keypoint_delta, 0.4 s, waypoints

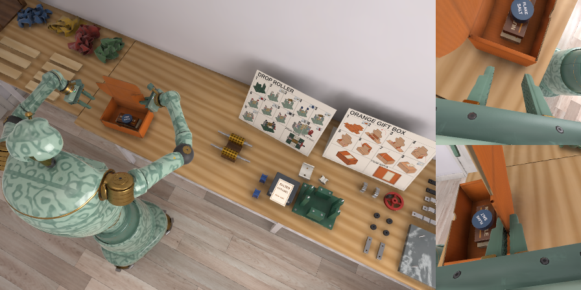R -409 1383 845, -81 53 27, 31 -1 95, 6. L -678 1382 841, 51 86 -8, -20 2 -98, 43. Base. Camera 1527, -2 92 40, 100 2 0

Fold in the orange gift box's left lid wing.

R500500500502501507498501495 L440496582552466498541466514 B500500500
